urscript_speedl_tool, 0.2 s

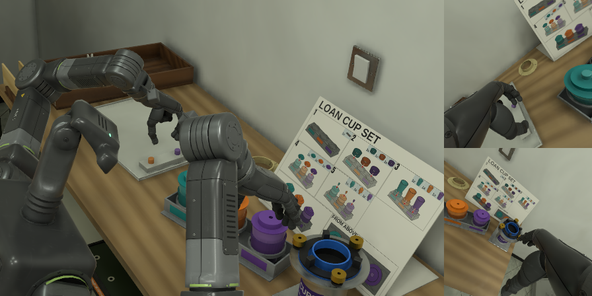R 104 636 824, 0 100 0, 87 0 50, 96, tips 15 -12 123, 21 106 124, 4 106 125, -13 107 122, -28 104 102. L -75 787 1350, 1 100 0, -83 0 -56, 43, tips 16 -18 124, 24 -75 125, 6 -75 125, -10 -40 66, -22 -39 60. Base. Camera 1759, 4 51 86, 100 -8 0

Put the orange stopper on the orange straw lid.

speedl(in_tool([0.002, 0.000, 0.000, 0.00, 0.00, 0.00]), a=5) # right
rq_move(0) # right
set_thumb([0.000, 0.000, 0.000]) # right
set_index([0.000, 0.000, 0.000]) # right
set_middle([0.000, 0.000, 0.000]) # right
set_ring([0.000, 0.000, 0.000]) # right
set_little([0.000, 0.000, 0.000]) # right
speedl(in_tool([-0.167, 0.011, 0.106, 0.00, 0.00, 0.00]), a=5) # left
rq_move(141) # left
set_thumb([0.000, 0.000, 0.000]) # left
set_index([0.000, 0.000, 0.000]) # left
set_middle([0.000, 0.000, 0.000]) # left
set_ring([0.000, 0.000, 0.000]) # left
set_little([0.000, 0.000, 0.000]) # left
set_base([0.000, 0.000, 0.00])
